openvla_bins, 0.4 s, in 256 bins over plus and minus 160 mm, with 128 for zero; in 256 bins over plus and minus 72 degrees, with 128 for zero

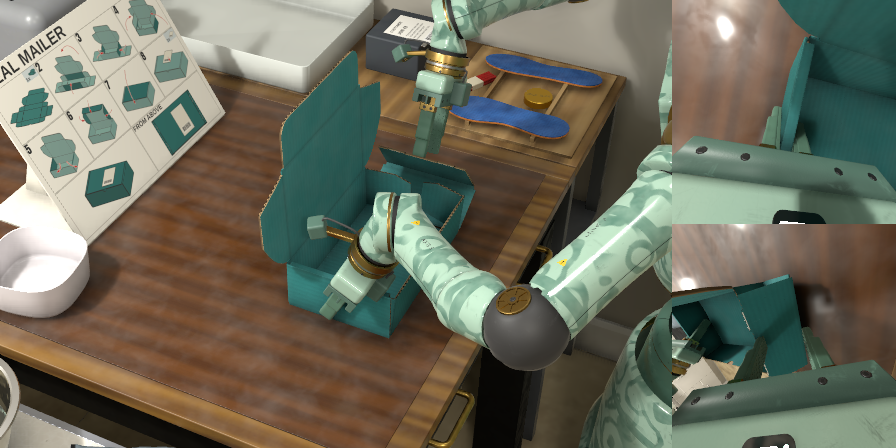R 145 -122 1749, -20 95 25, 41 -15 90, 50. L -5 117 1569, -41 57 71, 43 -57 70, 9. Base. Camera 1101, -1 -78 -63

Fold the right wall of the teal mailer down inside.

111 154 107 121 126 130 117 128 128 128 128 128 128 16 128 128 128
